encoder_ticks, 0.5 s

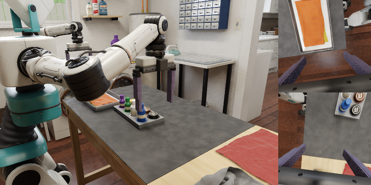R joints 105 88 -83 106 -83 111 -67, 348 -474 187, 0 0 -100, 100 -5 0, 128. L joints 120 63 -102 115 -72 97 -40, 388 284 188, 0 0 -100, -100 5 0, 128. Torso joints 322. Base. Camera -97 -976 448, 57 76 -31, 79 -61 -3
3241,3050,1104,3258,1106,3309,1284,128,3413,2760,883,3359,1231,3154,1587,128,322,0,0,2048

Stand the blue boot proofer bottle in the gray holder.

done
